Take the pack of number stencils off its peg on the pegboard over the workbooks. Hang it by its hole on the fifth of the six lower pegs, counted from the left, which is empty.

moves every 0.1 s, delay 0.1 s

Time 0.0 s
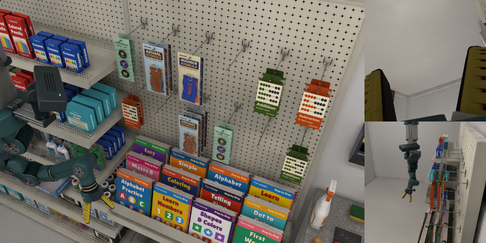C541 R412817457521592466575508566092e334794494

hold
B504500500
B515500500
B529500500
B542500500
B552500500
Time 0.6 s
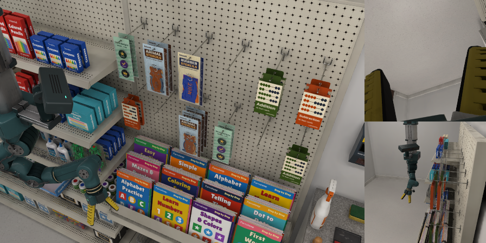C541 R419817454521592466575508566092e340794492

B559500499
B561500499
B559500500
B554500500
B545500500
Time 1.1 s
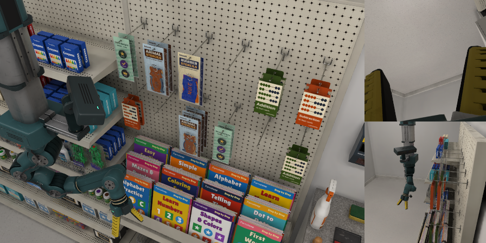C541 R448817440521592466575508566092e367794479

B532500500
B517500500
hold
hold
hold
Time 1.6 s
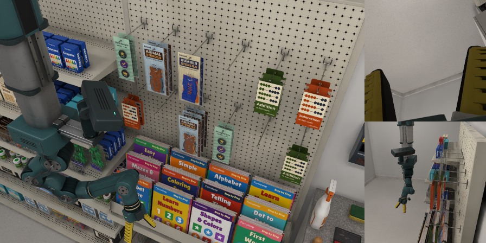C541 R459817435520592466575508566092e381794472

hold
hold
R510494503501503497500
R521487507502507493500
R531481510503510490500
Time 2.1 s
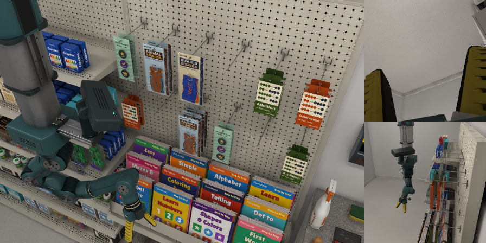C541 R461816436522591466577505563092e382794472

R534478511504512488496
R534475512505513487500
R531473511506513487494
R528472510506512487500
R527471510507512487500
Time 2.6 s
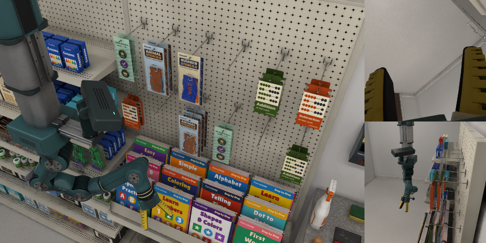C541 R478803442534588467588482544086e395792473

R524471510507513487500
R523470509507513488497
R520470509507512488500
R519469508508512488500
R517469508509512488500
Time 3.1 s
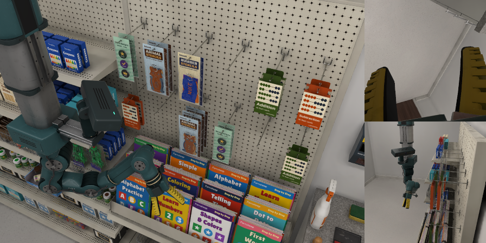C541 R490787447546583469589457518083e406787474

R517468508509511488497
R515468509509511488500
R514467509509511488500
R513466509510511488500
R513466509510511489497
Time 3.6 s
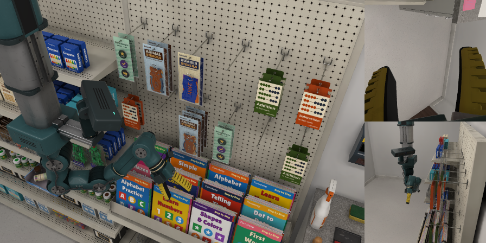C541 R499769452557577471578438491081e415780476

R511466510511510489500
R510465511511510489500
R509464511512510489500
R509464512512509489496
R507463514513509489500
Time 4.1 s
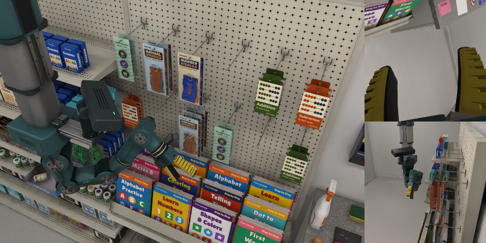C541 R504750457567570475560429463076e423772479

R506462516513509489500
R506461517513508490500
R505460518514507490497
R503459520515506490500
R501458522515506491500
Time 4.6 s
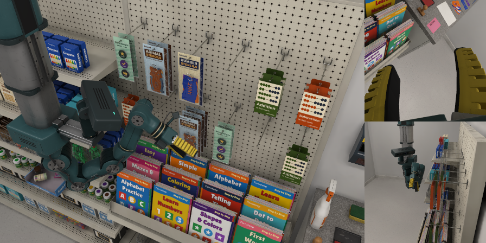C541 R508729467576562480539433437072e429761483

R499456525516505492500
R498455527517504492496
R495455529517503492500
R492455531516503493500
R489455533516502494500
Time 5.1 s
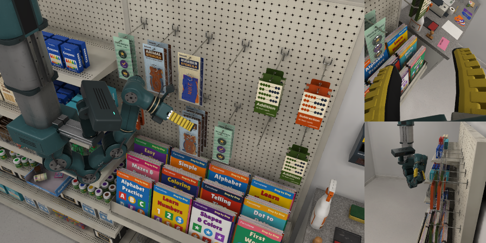C541 R506706481583555491524451416069e433745490

R487456533517501495497
R484458533516499496500
R481459533516498497500
R478460533516498499500
R476461531515497499497
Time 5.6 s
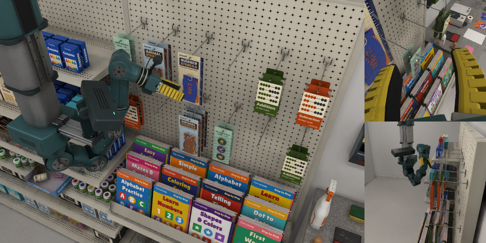C541 R497683499587550506520476405067e430727500

R473464529514496500500
R473467527513496501500e469471499
R478474521510497500500
R485484514506498500500
R493492508503498500500
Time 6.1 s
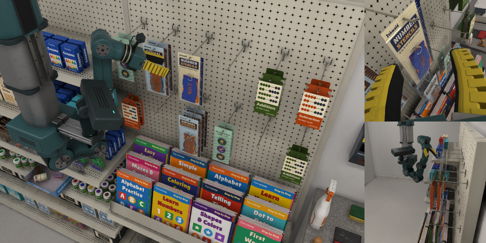C541 R484666512586547521525498403064e418711503

hold
hold
hold
R507502505500500502500
R514504510499500504500
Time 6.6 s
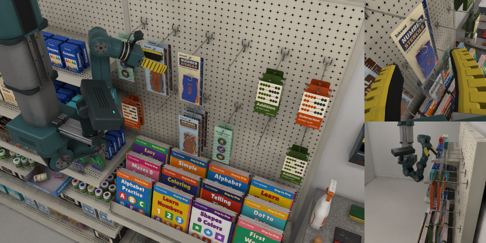C541 R483664514585547523527500404064e417709504

R519506514499500505500
R520506515499500505500
R520505514499500504500
R520504512499500503500
R520503510499500502500
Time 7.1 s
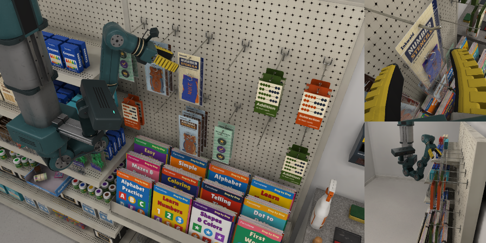C541 R494667521581555522526500404064e420705505

R519502508
R517502506500500501500
R514502505
R506501501500504500500e506500506
R499500498500508500488
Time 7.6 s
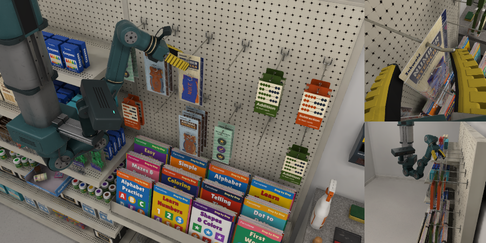C541 R502668525579557521526500403064e423701505

R495500496500510500500
R494500496500510500474
R497499497500508500500
R500499500500505500474
R501500501500503500500
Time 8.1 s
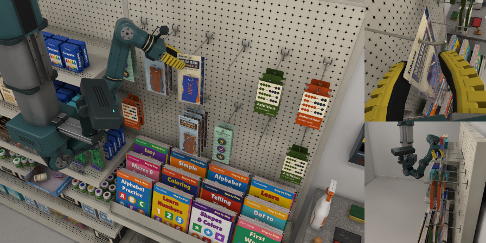C541 R501668523581557508510500400037e423702509

R501500501500502500500
hold
hold
R500500500500500500480
hold
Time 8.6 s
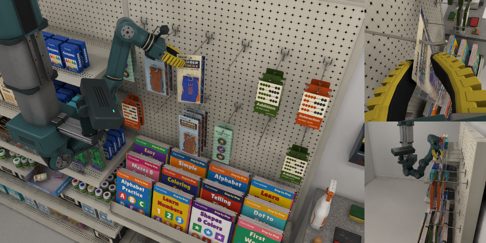C541 R501668523582557506508500400018e423701509

hold
hold
hold
hold
R498500497501501500500
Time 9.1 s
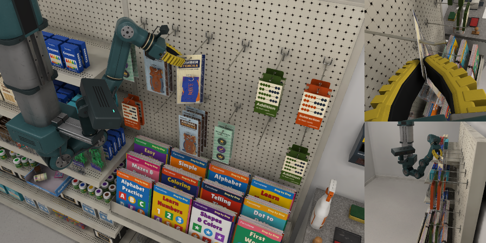C541 R501668523582557506508500400000e423701509

R495500493502503500500
R493499490501506499500
R493498490500508499500
R494496490500507500500
R495494490500505501500
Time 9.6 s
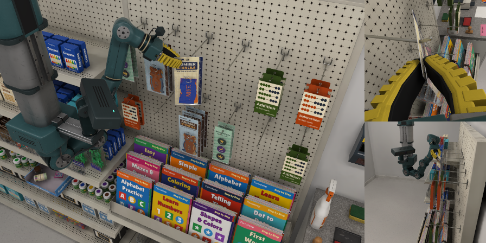C541 R498667519583556500499502400000e422702510

R495492489500505500500
R494492488500504500500
R490493481500502500500
R490497472
R500508468
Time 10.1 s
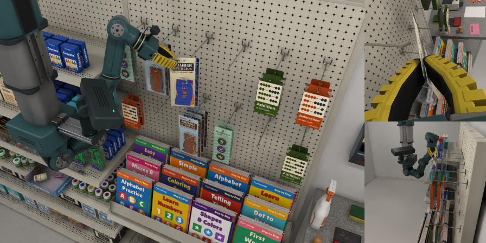C541 R494664511582557495492502400000e421700508

R513520469
R526531474
R533536478500501500500
R536539480
R536539481
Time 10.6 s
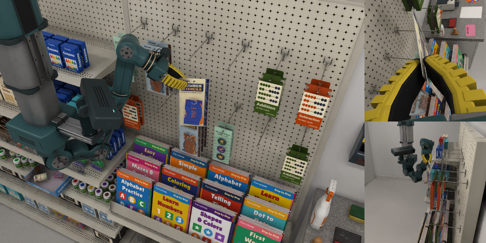C541 R505678497582557495492502400000e430712501

R537539481
R536538481
R536538481
R536539481
R536539481
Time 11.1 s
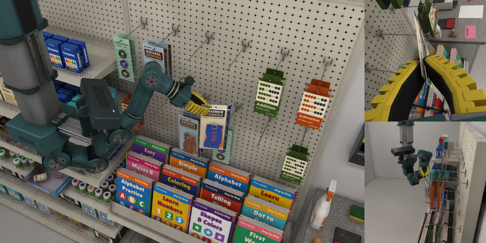C541 R525699486582557494492502400000e438728492

R536539481
R536538481
R537539481
R536539481
R536538483
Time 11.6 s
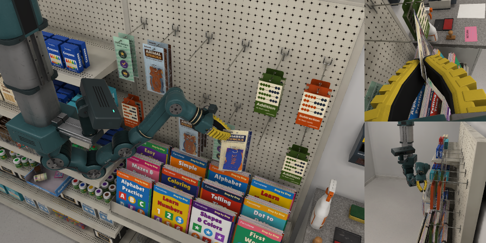C541 R545720476582557494492502400000e444738485

R534535490
R531532498
R524525510
R518518519
R513511523
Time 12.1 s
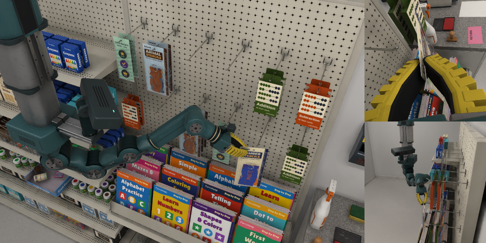C541 R561737475582557494492502400000e449742482

R510509520
R505504512
hold
hold
hold
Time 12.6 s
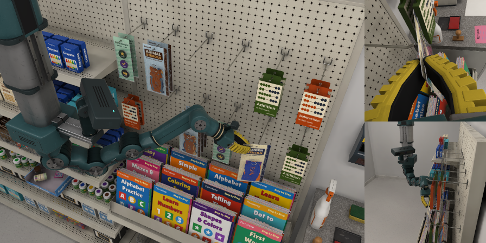C541 R564740481582557494492502400000e450741486

R501502503
R503504506500499500500
R504505508500497500500
R504505507500496500500
R504506507500496500500
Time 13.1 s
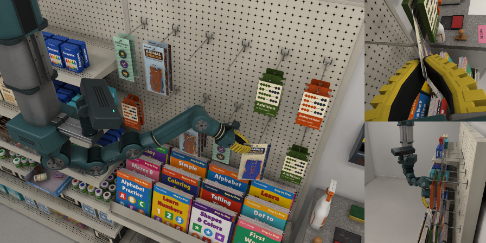C541 R565742484582557497494502400000e451741487

R504506508500496500500
R505503509500495499500
R506501510500494499500
R506501511500494500500
R506501510500494500500
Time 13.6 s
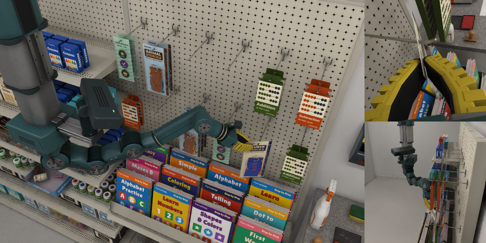C541 R568744488582556504503502400000e452741487

R504499506
hold
hold
hold
R499501501500500500510
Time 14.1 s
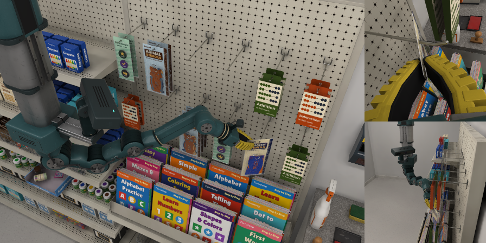C541 R569744491582556507508502400000e452739487

R498500502500499500500
R499498504500496501500
R501495506499492500500
R502493508499488500500
R502494509499486501500
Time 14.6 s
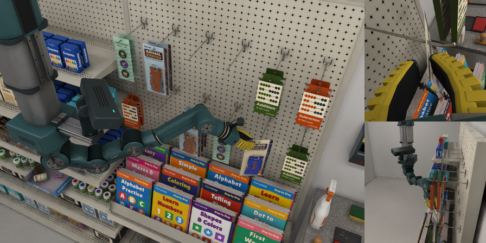C541 R569743493581557514516501401017e452738487

R502492508499487500500
R501494506499490500500
R500498504500494500500
R500498501500498500507
R494498498
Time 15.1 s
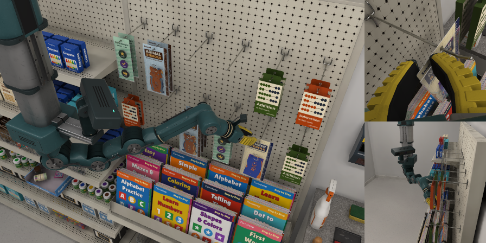C541 R570740496578557527533500406017e454732484

R488495495500500500515
R484496492
R482495489500500500517
R478495483500501501500
R475495476500502501523
